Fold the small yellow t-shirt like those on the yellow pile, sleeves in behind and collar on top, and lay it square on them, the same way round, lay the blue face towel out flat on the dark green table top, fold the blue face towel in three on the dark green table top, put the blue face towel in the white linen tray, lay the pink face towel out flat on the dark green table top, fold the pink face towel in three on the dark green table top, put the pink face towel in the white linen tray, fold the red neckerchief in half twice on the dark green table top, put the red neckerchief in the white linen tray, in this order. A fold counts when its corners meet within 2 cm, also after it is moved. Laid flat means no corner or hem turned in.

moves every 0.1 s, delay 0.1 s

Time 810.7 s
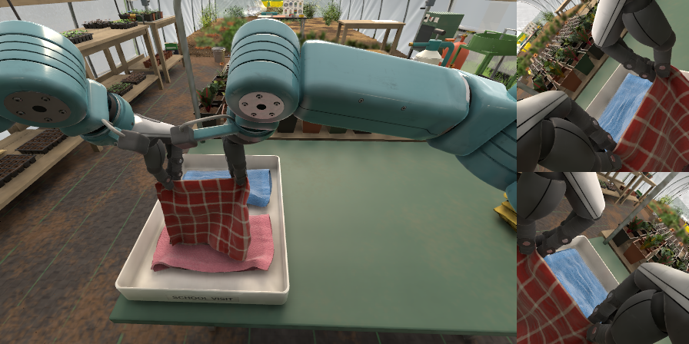C540 R494567324502600495471505596000t514539624i521549625m504550624e573531297 L464567322498600495470495405000t516463625i522449626m505452625e390529275 E500540

R500506511498500500500 L500506511498500500500
R500506512498500499500 L500506511498500501500
R500506511498500499500 L500506511498500501500
R500507511498500500500 L500506511
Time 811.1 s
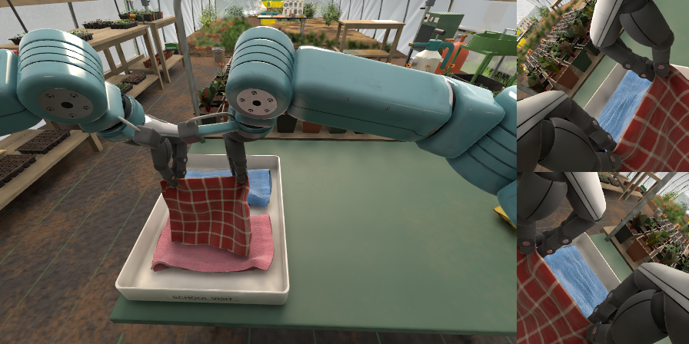C540 R494570329503600492471509595000t514539624i521549625m504550624e572533298 L464570326497600492471491405000t516463625i522449626m505452625e392530277 E500540

R500507510 L500507511499500500500
R500507510499499500500 L500508510499500500500e505500504
R500508510499499499500 L500508509499500500500
R500508509 L500507509499500500500
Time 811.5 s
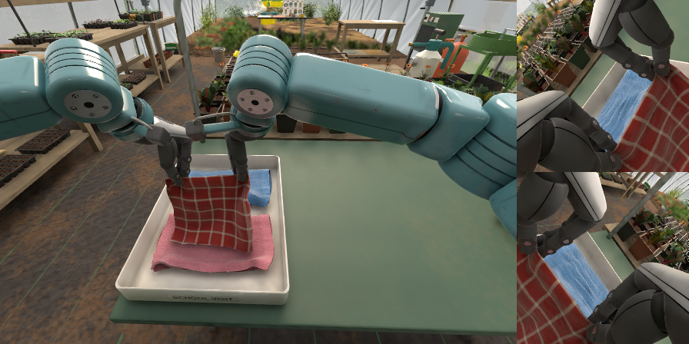C540 R494573333503599489470511595000t514539624i521549625m504550624e571535298 L465573331497599490470489405000t516463625i522449626m505452625e394531279 E500540

R500508509499500500500 L500509509499501501500
R500509509 L500509509499501501500
R500509509 L500509509
R500508508500499500500 L500508508
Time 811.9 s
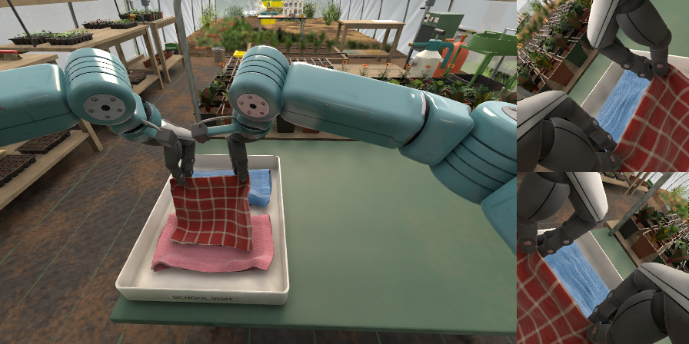C540 R494577337504599488470513595000t514539624i521549625m504550624e570537298 L464577335496599488470487406000t516463625i522449626m505452625e395532281 E500540

R500508507499499499500 L500507507500500500500
R500507505 L500505506499500500500
R500504504 L500504504
R500502502
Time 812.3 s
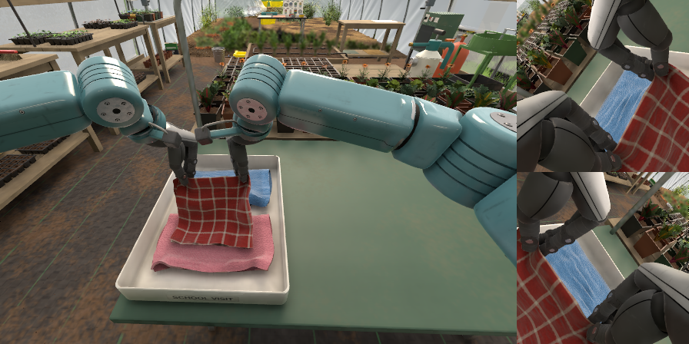C540 R494580340505599487469514594000t514539624i522549625m504550624e568539298 L464580338496599487470486406000t516463625i522449626m505452625e397534282 E500540

Re500497500
L500500500
hold
hold
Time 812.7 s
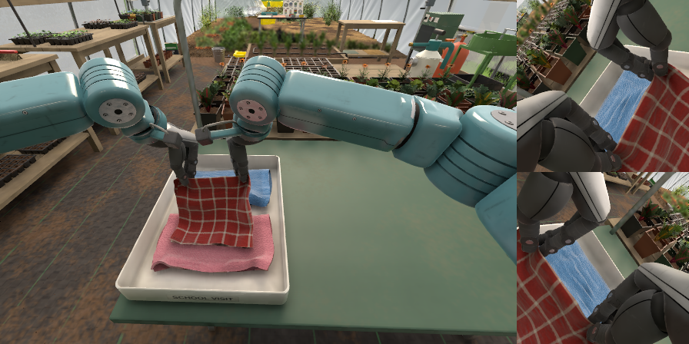C540 R494580340504599487469514594000t514539624i522549625m504550624e568538299 L465580338496599487470486406000t516463625i522449626m505452625e397534282 E500540

R500501502 L500502502
R500503505499500500500 L500503505
R500505507 L500505507499501500500
R500506508499500500500 L500506509
R500506509 L500506509499500501500
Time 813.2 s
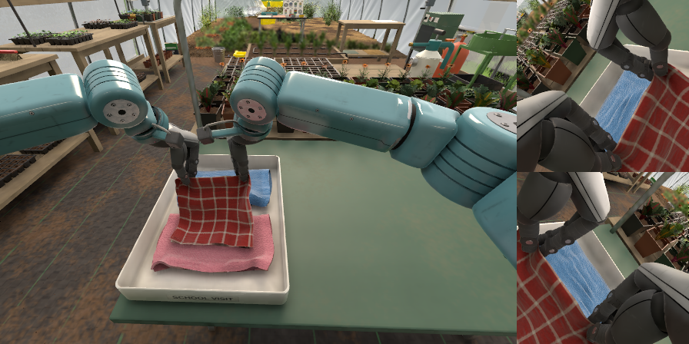C540 R494581342504599486469515594000t514539624i522549625m504550624e568539299 L465581340496599486469486406000t516463625i522449626m505452625e398535283 E500540

R500506509499500500500 L500506509
R501507509 L500507509
R500507509 L500507509499500500500
R500507509499500500500 L500507509
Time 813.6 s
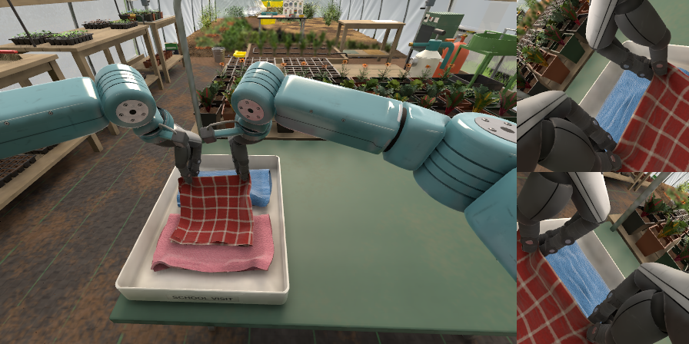C540 R494584346504599485469516594000t514539624i522549625m504550624e566540299 L465584344495599485469484406000t516463625i522449626m505452625e400536285 E500540

R500507509 L500507509
R500507509499500499500 L500507509
R500507509 L500507509499500500500
R500507509 L500507509
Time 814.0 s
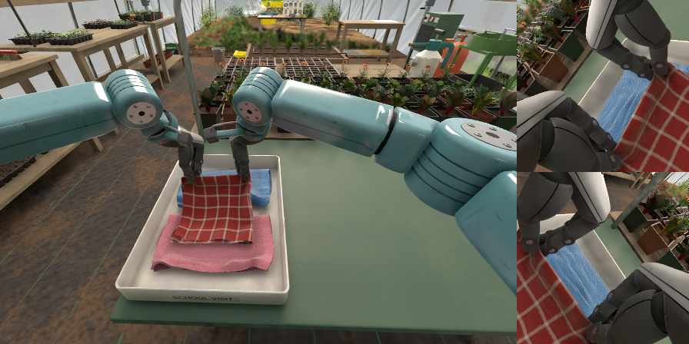C540 R494587349505598483470518594000t514539624i522549625m504550624e563542299 L465587347495599484469483406000t516463625i522449626m505452625e402538287 E500540

R500507509 L500507509
R500507508500500500500 L500507509500501501500
R500507508 L500507508
R500507509499499500500 L500507508
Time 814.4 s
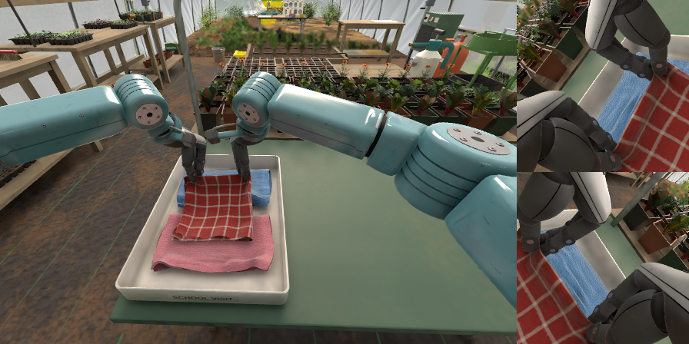C540 R494590353505598483470518594000t514539624i522549625m504550624e561543299 L465590351494598483469482407000t516463625i522449626m505452625e405540288 E500540

R500508509 L499507509500500500500e505500503
R500508508 L500508509
R500508508 L501507508499501500500
R500507508500499500500 L500508507
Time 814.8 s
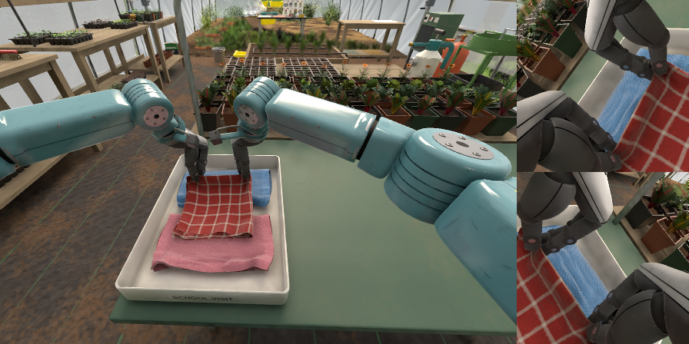C540 R494593357506598482469519593000t514539624i522549625m504550624e557545298 L465593355494598483468482407000t516463625i522449626m505452625e407540290 E500540

R500508508 L500507508
R500508507 L500507508
R500507507 L500507507
R500505505 L500506505
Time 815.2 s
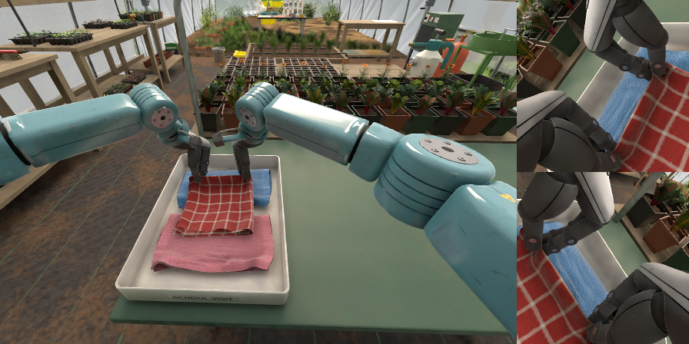C540 R494597360506598482468519593000t514539624i522549625m504550624e554547298 L465596358494598482468481407000t516463625i522449626m505452625e410542291 E500540

R500504503 L500504503
hold
hold
L500500500
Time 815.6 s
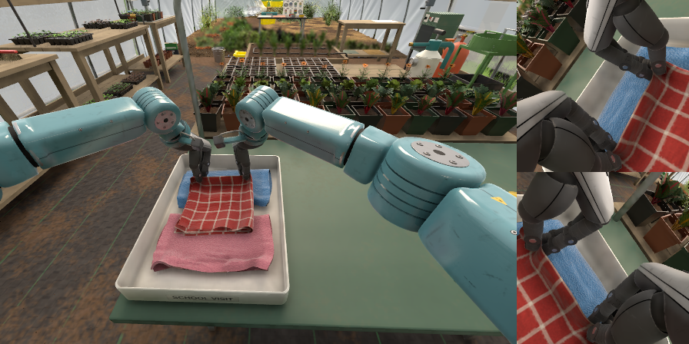C540 R494598362506598482468519593000t514539624i522549625m504550624e553547298 L465598360494598482468481407000t516463625i522449626m505452625e411543292 E500540

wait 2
R501500501 L501500500
R502499501 L502499500
R503499500 L503499501
R504498500 L503499501
R504499501 L504499501
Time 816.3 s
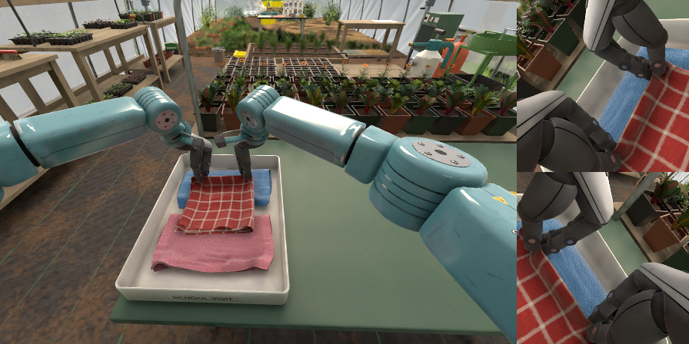C540 R495598362506598482468519593000t514539624i522549625m504550624e553547298 L465598360494598482468481407000t516463625i522449626m505452625e412543292 E500540

R504499501 L504499501
R504499501 L504499501
R504499500 L504499501
R505500501 L504499501
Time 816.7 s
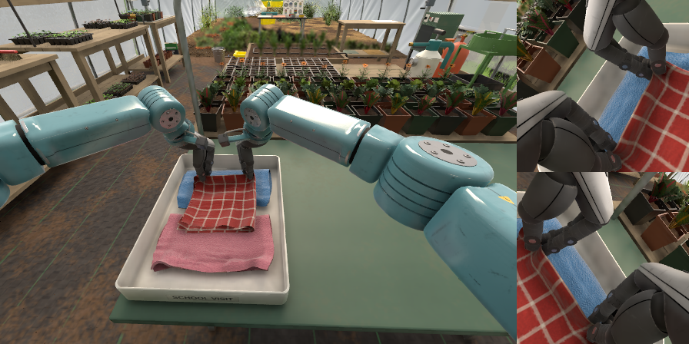C540 R497598362506598482468519593000t514539624i522549625m504550624e555547298 L467598360494598482468481407000t516463625i522449626m505452625e413543293 E500540

R505500501 L505500500
R504500500 L505500500
R504500500 L504500500
R504500501 L504500501
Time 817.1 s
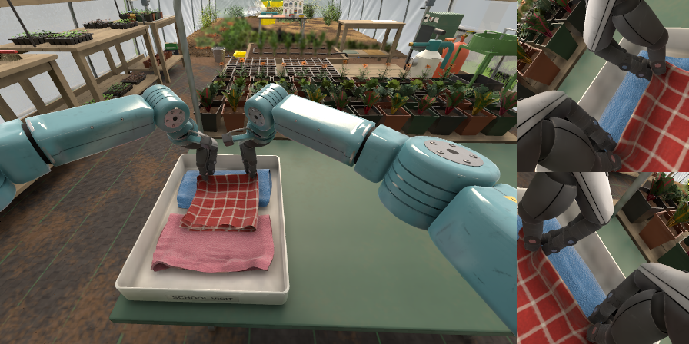C540 R499598362506598482468519593000t514539624i522549625m504550624e557547298 L469598360494598482468481407000t516463625i522449626m505452625e414543293 E500540

R504500501 L504500501
R503500501
R502500500 L502500500
hold
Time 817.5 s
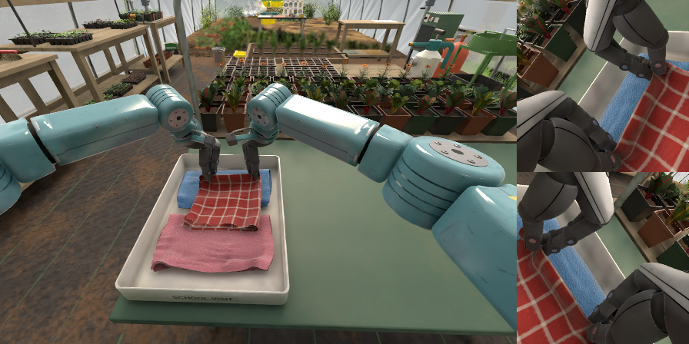C540 R500598363506598482468519593000t514539624i522549625m504550624e558548298 L471597361494598482468481407000t516463625i522449626m505452625e416543294 E500540

hold
hold
R499501500 L499501500
R498502500 L498502500
R497504499 L497504499
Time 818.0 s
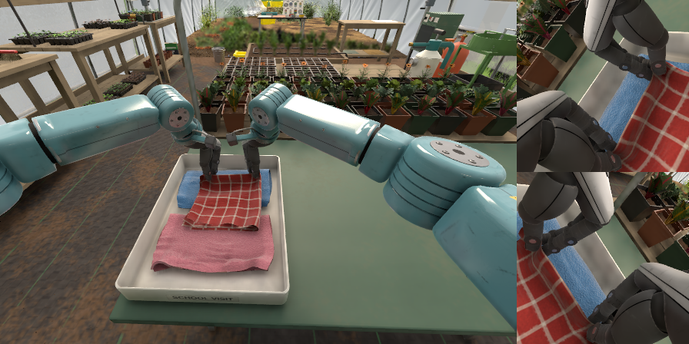C540 R500598363506598482468519593000t514539624i522549625m504550624e558548298 L471598361494598482468481407000t516463625i522449626m505452625e416543294 E500540

R497504499 L496505499
R497504499 L496505499
R497505500 L497504499
R497505500 L497504499
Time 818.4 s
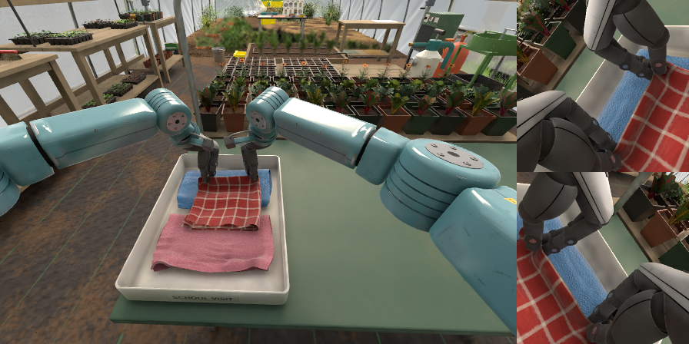C540 R499599362506598482468519593000t514539624i522549625m504550624e557548298 L469599360494598482468481407000t516463625i522449626m505452625e415544293 E500540

R498504499e498498500 L497504499
R498503499 L498504500
L498502500
R499502499
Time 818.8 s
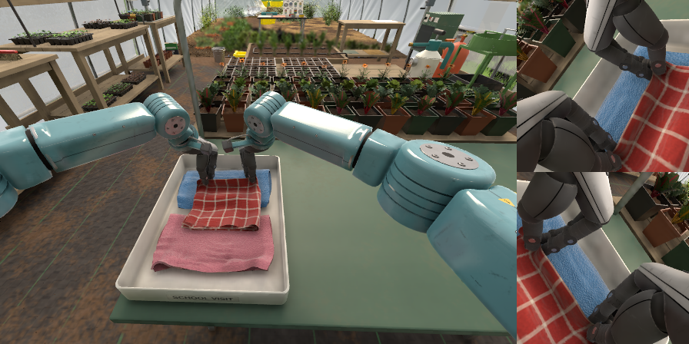C540 R498601362506598482468519593000t514539624i522549625m504550624e556549298 L468601360494598482468481407000t516463625i522449626m505452625e414545293 E500540

hold
R500500500 L500500500
hold
Lt503466484
L500500499501500500500t502477490i498515493m499503497
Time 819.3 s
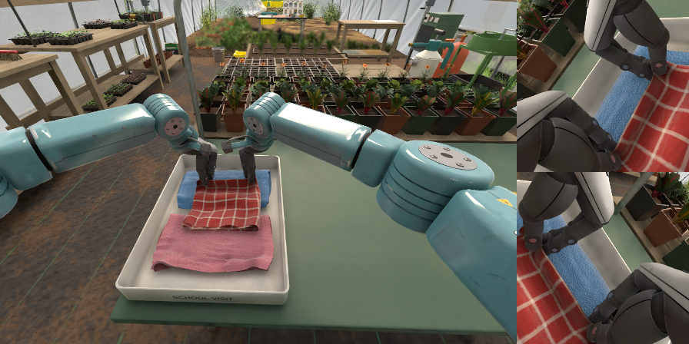C540 R498602362506598482468519593000t514539624i522549625m504550624e556549298 L468602360494598482468481407000t516463625i522449626m505452625e414545293 E500540

L500499498502500500500t500497497i499496499m499488500
L500499499503500499500t499513500i499484501m499480501
L501499501504500498500t499516500i499481499m500482500
L501500502504500498500t499516501i500483499m500486500
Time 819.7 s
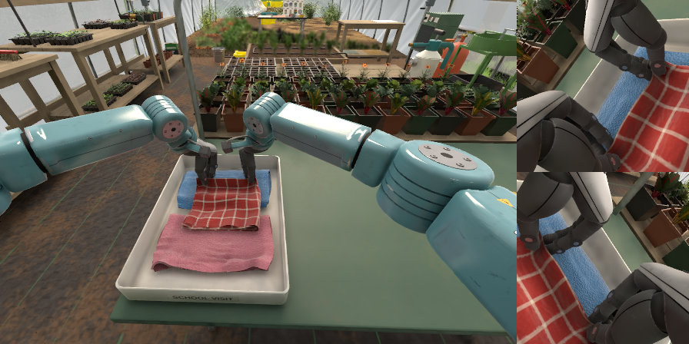C540 R498602362506598482468519593000t514539624i522549625m504550624e556549298 L468601360495599485468485407013t516467624i521440626m504438626e412545292 E500540

L501500502504500499500t500507500i500492499m500494499
L501500502505500499500t500502500i500498500m500498500
L501500502505500498500
L501500502t500499500
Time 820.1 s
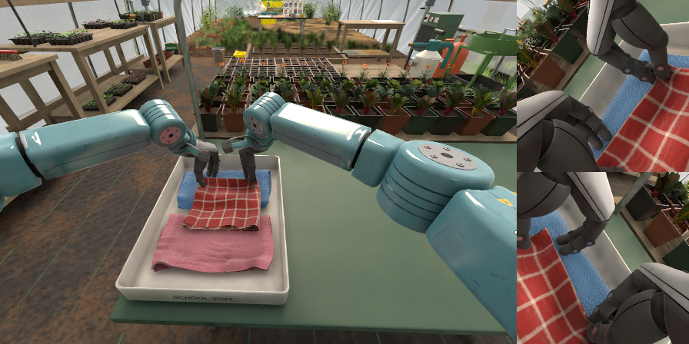C540 R498602362506598482468519593000t514539624i522549625m504550624e556549298 L469601361497600492467492406033t515478624i521429625m504429625e410546291 E500540

L501500503502500499500
L501500503503500499500
L500500503
L500499502
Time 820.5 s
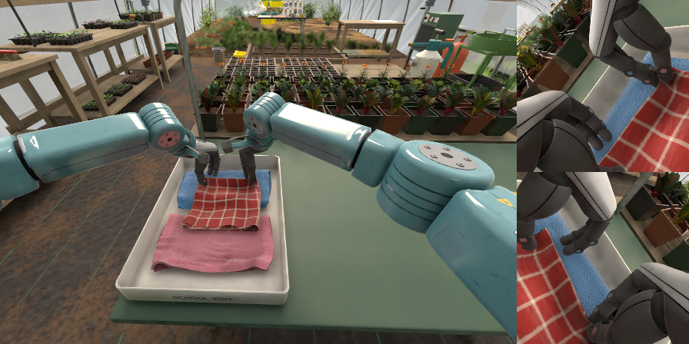C540 R498602362506598482468519593000t514539624i522549625m504550624e556549298 L469601362499600496467496406032t515477624i521429625m504430625e409547291 E500540

L501498501
L501496501e501494501
L500493501
L500489500
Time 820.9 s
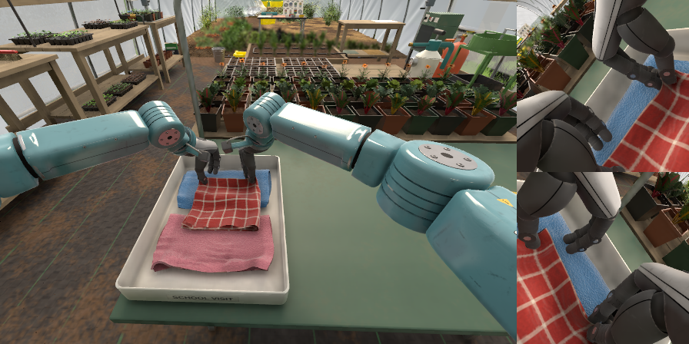C540 R498602362506598482468519593000t514539624i522549625m504550624e556549298 L469600363499600496467496406032t515477624i521429625m504430625e410546291 E500540

L500486499
L500486500
L500488500
L500492500
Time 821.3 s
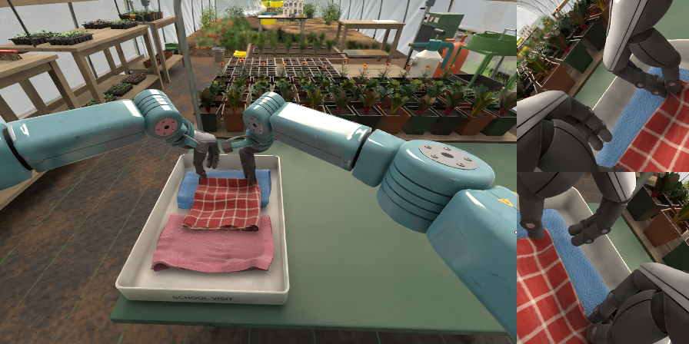C540 R498601362506598482468519593000t514539624i522549625m504550624e556549298 L469594363499600496467496406032t515477624i521429625m504430625e409543291 E500540

hold
hold
hold
L498498498501503500500t500496500i500504500m500505500
L496496495501507500500
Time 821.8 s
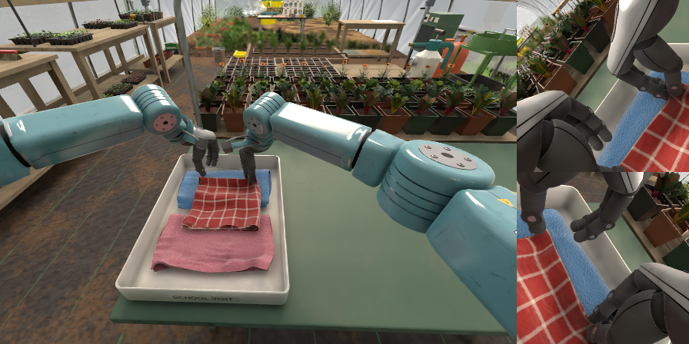C540 R498601362506598482468519593000t514539624i522549625m504550624e556549298 L469593363499600496467496406032t515477624i521429625m504430625e409542291 E500540

L493495491501510499500t500496500i500504500m500505500
L492495488501512499500t500497500i500504500m500505500
L491495487501514499500t500497500i500504500m500505500
L491495486501515499500t500497500i500504500m500505500
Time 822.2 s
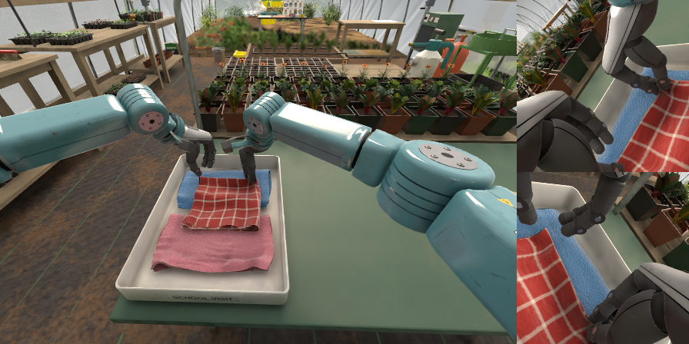C540 R498601362506598482468519593000t514539624i522549625m504550624e556549298 L467591360499600498455498411022t516472624i521434625m504436625e404542288 E500540

L491497485501514499500t500497500i500504500m500505500
L490499484501514499500t499497500i500504500m500505500
L491500485501514499500t499496500i500505500m500505500
L492500486501514499500t500496500i500505500m500505500
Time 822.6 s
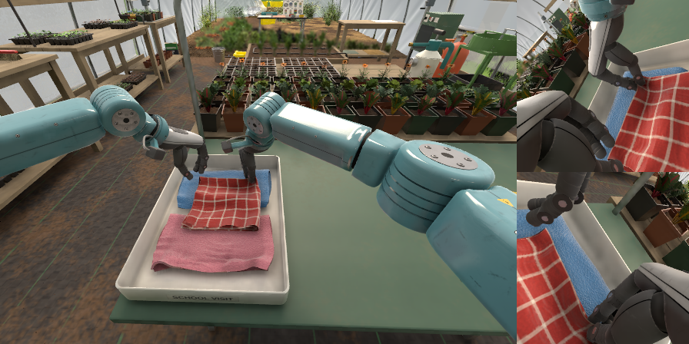C540 R498601362506598482468519593000t514539624i522549625m504550624e556549298 L463590353500600501437501423013t516469624i521439625m504442625e397544283 E500540

L492501486500514499500t500496500i500505500m500505500e489500491
L491501485500514499500t500496500i500505500m500505500
L491501485500514499500t500496500i500505500m500503500
L491501485501514499500t500496500i500505500
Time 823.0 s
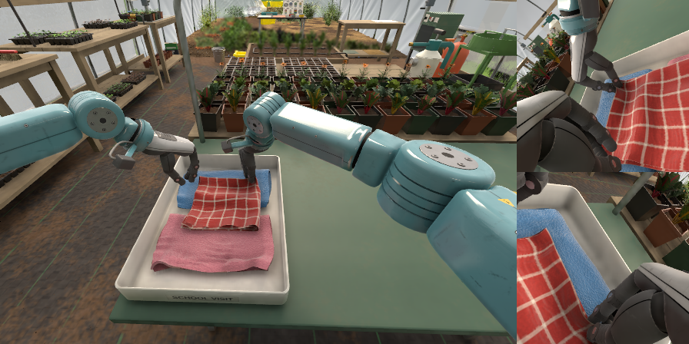C540 R498601362506598482468519593000t514539624i522549625m504550624e556549298 L459590347502600502422502437003t515464624i521445625m504448626e391544278 E500540

L492502484501514499500t500496500
L492503484500514499500t500496500
L493503486500514499500t500498500
L495503487500514499500t501492497i499507497m500503498
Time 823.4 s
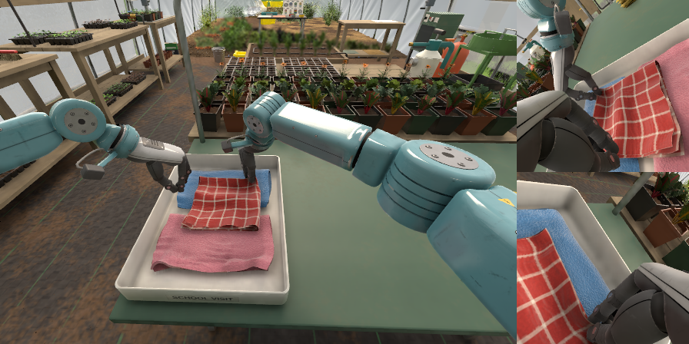C540 R498601362506598482468519593000t514539624i522549625m504550624e556549298 L456590340504600502411505455000t515460624i521449626m504449625e387546274 E500540

L496503487500514499500t502481492i499514494m501506496
L496505486500514499500t502479490i498515493m501507496
L496508485500514499500t502488495i498509496m500503499
L497510485500514499500t500498499i496501499m500500501
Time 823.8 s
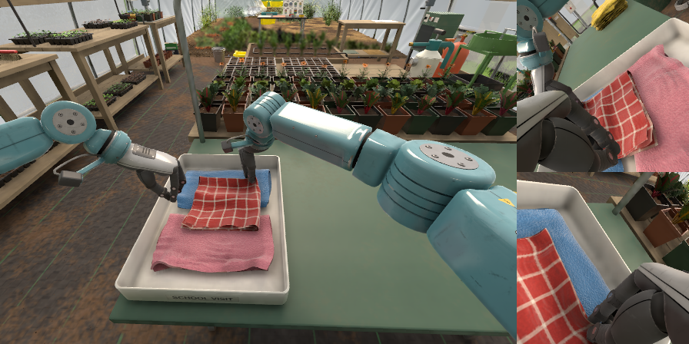C540 R498601362506598482468519593000t514539624i522549625m504550624e556549298 L454592334506600502403506475000t515456623i524452625m505452624e386549272 E500540

L498511488500513499500t500502501i496498501m499499501
L498511490500512499500t501502500i499500500
L499509493500509499500
L500506496500506499500
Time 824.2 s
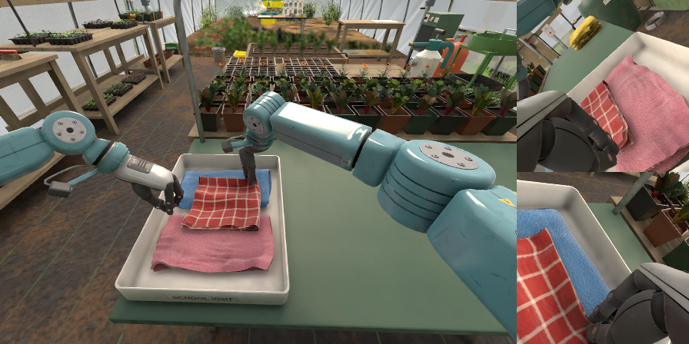C540 R498601362506598482468519593000t514539624i522549625m504550624e556549298 L453596329508600501400508494000t513457623i521449626m504450625e385552271 E500540

L500504498
L500502499500501500500
Lm500501500
Li501498501
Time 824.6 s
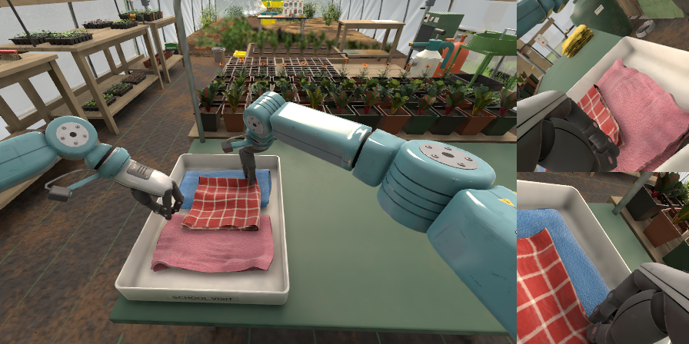C540 R498601362506598482468519593000t514539624i522549625m504550624e556549298 L453598327509600501400509500000t513460623i521453625m504450625e386553271 E500540

Lt501499499
L500501500
L501502500502500500500t501499500e499497499
L501504500503500500500m501500499
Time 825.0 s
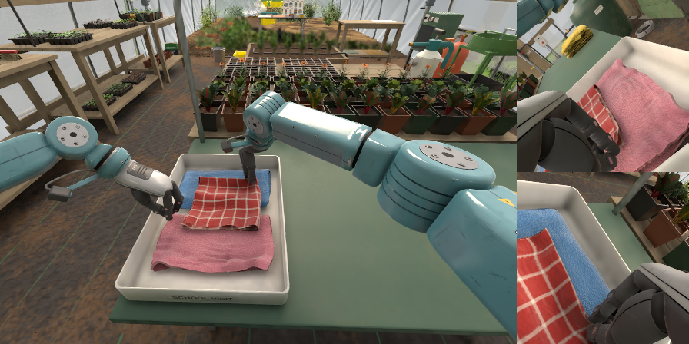C540 R498601362506598482468519593000t514539624i522549625m504550624e556549298 L453599328509600501400509500000t513459622i522450625m504451625e386553271 E500540

L501504499504500500500
L501505499504500500500
L501504499504499500500i500501499m500501500
L502504499505499500500
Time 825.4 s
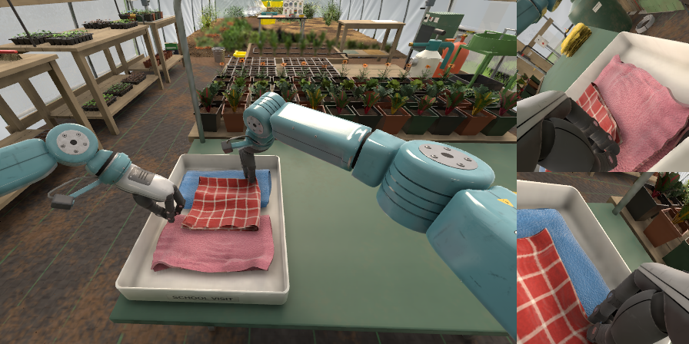C540 R498601362506598482468519593000t514539624i522549625m504550624e556549298 L453601328509599507400509500000t513459623i522450626m504450625e385553270 E500540

L502505499505500500500t501499500
L501505499505500500500
L501505500504500500500i499501500
L502505500503500500500
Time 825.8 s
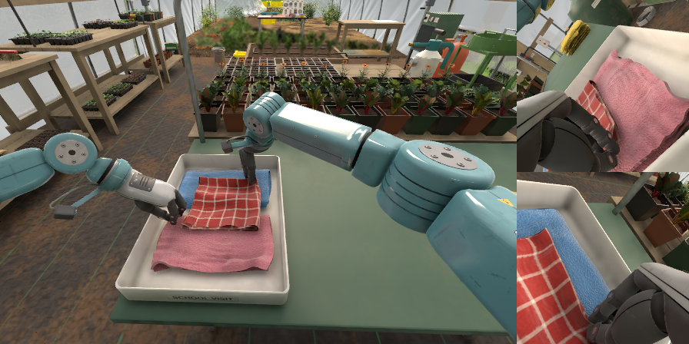C540 R498601362506598482468519593000t514539624i522549625m504550624e556549298 L454602328508599514400508500000t514459623i522450625m504450625e383554268 E500540

L502505500503500500500t501498500
L501504499
L501504499502499500500i500502499
L502505499502499500500
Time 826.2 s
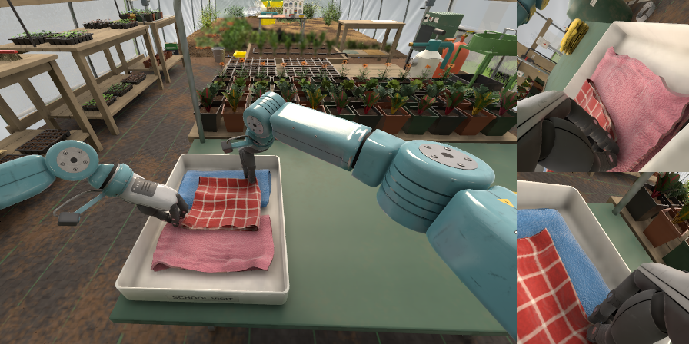C540 R498601362506598482468519593000t514539624i522549625m504550624e556549298 L455604328508598518400509500000t514458623i522450626m504450625e383554267 E500540

L503504500503500500500i500504499m500502500
L504503500t502488495i498510496m500506497
L504502500t504476490i497518492m501510495
L505501500t505471485i497521489m501511493
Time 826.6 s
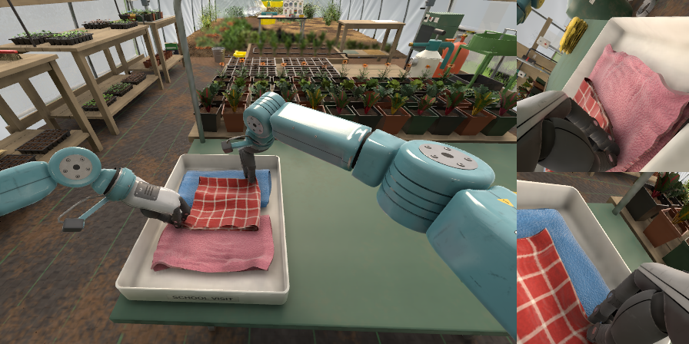C540 R498601362506598482468519593000t514539624i522549625m504550624e556549298 L456606328508597521400508500000t513457623i521452625m504452625e382555266 E500540

L505501500m501510494
L505500500
L505500500t506474487
L505500500i498519490
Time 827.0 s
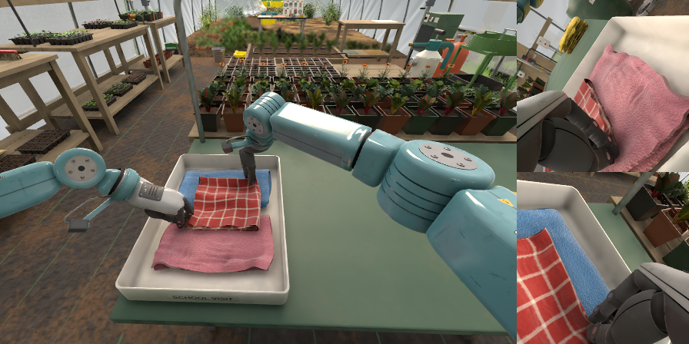C540 R498601362506598482468519593000t514539624i522549625m504550624e556549298 L458606328508597521400508500000t512455622i521453624m503452625e383555267 E500540

L505500500
L505500500t507475487
L504500500
L503500500
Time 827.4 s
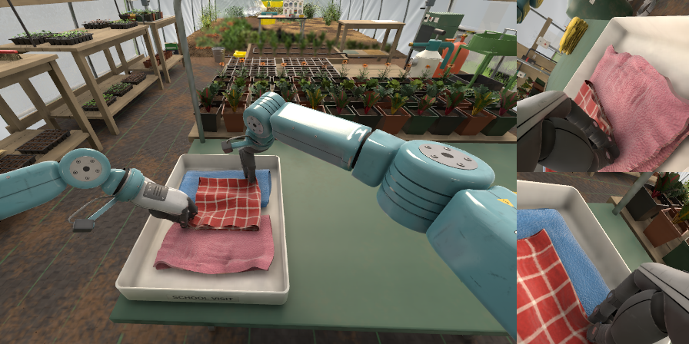C540 R498601362506598482468519593000t514539624i522549625m504550624e556549298 L460606327508598521400508500000t512454622i521454624m503452625e384556268 E500540

L503500500
hold
hold
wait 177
L499501500500500498500t507476488i498518491m502510495
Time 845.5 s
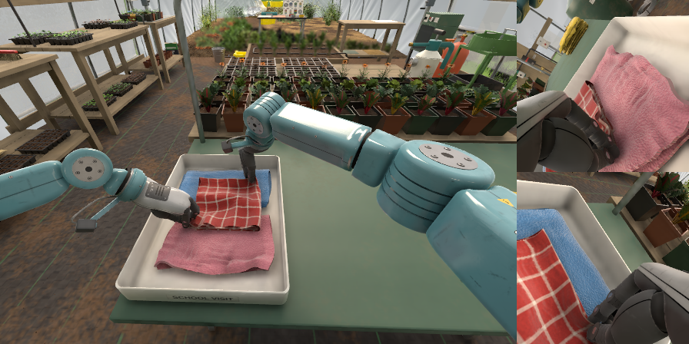C540 R498601362506598482468519593000t514539624i522549625m504550624e556549298 L461606327508597521400508500000t512454622i521454624m503452625e384556269 E500540

L497501500500500493500t505487494i499508496m501503497
L495502500500499488500t504504500i500493500m501491501
L494503500500499486500t503514502i501487502m501487500
L495503500500500488500i501485500m501488501
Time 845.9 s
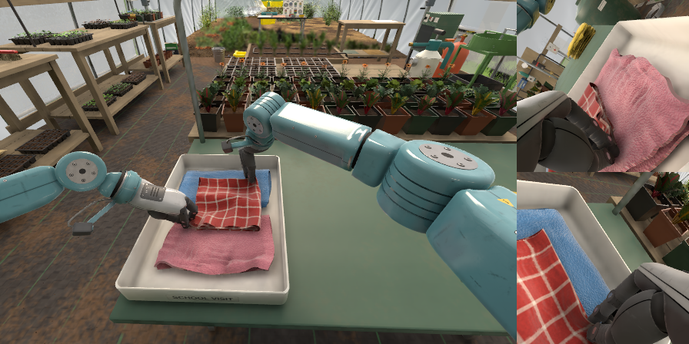C540 R498601362506598482468519593000t514539624i522549625m504550624e556549298 L460606327517596521402518500000t513455622i521451625m503449625e383558266 E500540

L496502500500500495500t502513502i500486500
L497502500500500502500t501510502i499489500m500497500
L498503500500500506500t501510502i499496500
L498503500500500508500i500502501
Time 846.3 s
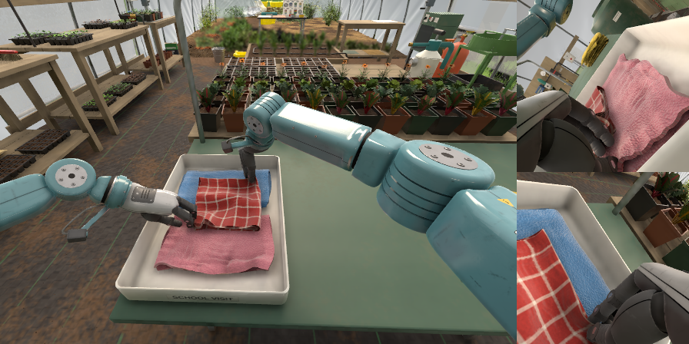C540 R498601362506598482468519593000t514539624i522549625m504550624e556549298 L459606328526594521404527500014t515465623i521435625m504438626e381560263 E500540

L498502500500500508500i500501501
L497503500499500507500t501499501i500500499m500501500
L497503500499500505500t501493499i500502499m500503500
L498502500500500503500t501494499i500501499
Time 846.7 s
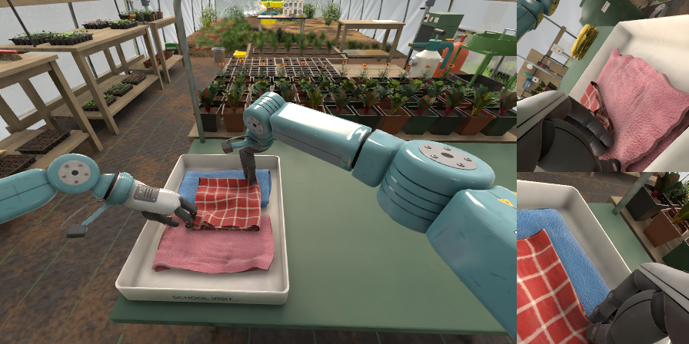C540 R498601362506598482468519593000t514539624i522549625m504550624e556549298 L458607328516596521401517499015t515467624i521436625m504438625e382558265 E500540

L499502500500500502500t501497499
Lt501500500
L500501499500501501500t500501500
Lt500502501i500500501
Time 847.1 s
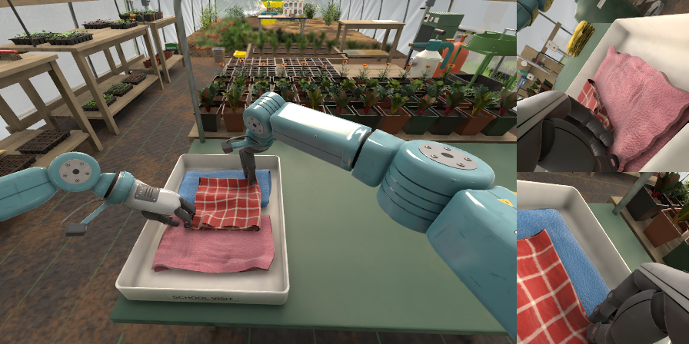C540 R498601362506598482468519593000t514539624i522549625m504550624e556549298 L457607328514597521401514499009t515462623i521436625m504440625e382557265 E500540

L500502500
Lt501503501i500499500
Lt501502501
hold
R500500500t505529486i497478489m500493496
R500499500501500500500t503517492i498491495m500501498
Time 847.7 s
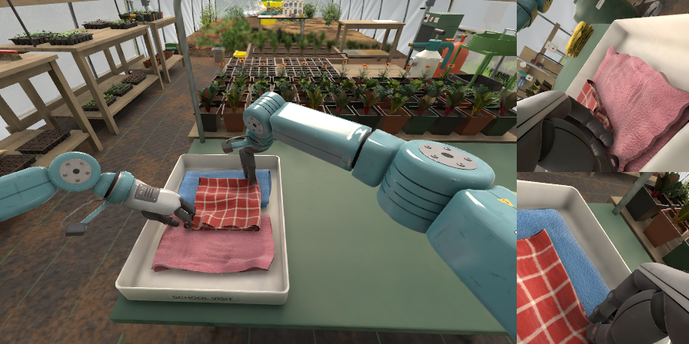C540 R498601362506598482468519593000t514539624i522549625m504550624e556549298 L457607328514597521401514500009t515463623i521436625m504440625e382557266 E500540

R501498500502501500500t501496499i500509500m500513501
R501499501503501501500t501484501i500518501m500519502
R500500502504500501500t502481502i501520500m500517502
R499501503504500501500m500511501
